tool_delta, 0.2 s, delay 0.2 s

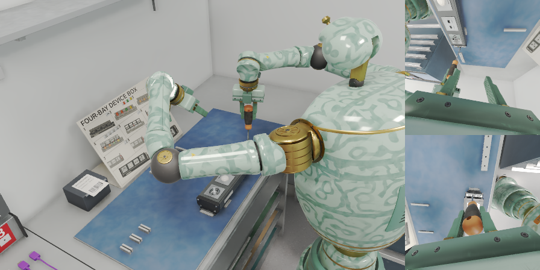R 121 693 1127, 0 100 1, 97 1 -24, 33. L -64 619 1064, 50 73 46, -68 0 73, 55. Base. Camera 904, -4 56 83, 100 8 0

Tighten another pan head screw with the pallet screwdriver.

R499500497499499486467 L500500500 B500500500
